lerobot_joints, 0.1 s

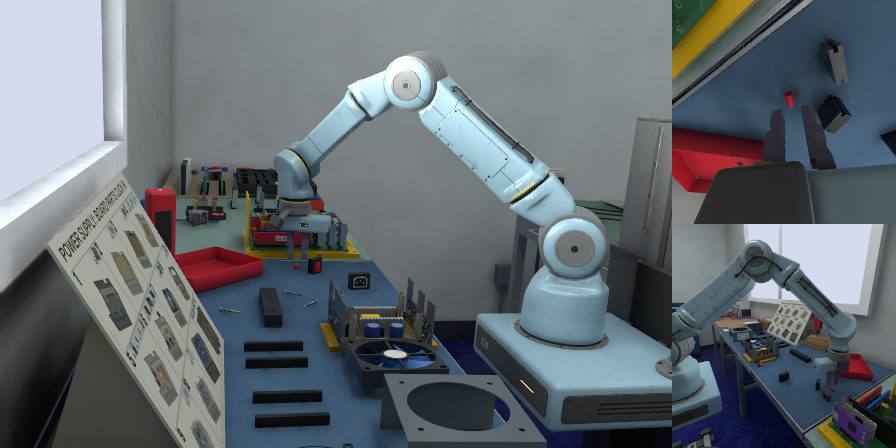R joints 26 44 -15 90 -1 57 48, 525 -329 35, 0 0 -100, -95 32 0, 18. Torso joints 458. Base. Camera 693 1067 411, -18 -96 -21, -98 17 6
{"j1.pos": 25.9, "j2.pos": 44.0, "j3.pos": -14.8, "j4.pos": 89.6, "j5.pos": -1.2, "j6.pos": 56.5, "j7.pos": 47.7, "grip.pos": 25, "t1.pos": 458.0, "forward.pos": 0.0, "left.pos": 0.0, "turn_left.pos": 0.0}

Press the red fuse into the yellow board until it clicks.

{"j1.pos": 25.9, "j2.pos": 43.9, "j3.pos": -14.9, "j4.pos": 89.6, "j5.pos": -1.2, "j6.pos": 56.3, "j7.pos": 47.8, "grip.pos": 25, "t1.pos": 458.0, "forward.pos": 0.0, "left.pos": 0.2, "turn_left.pos": 0.0}
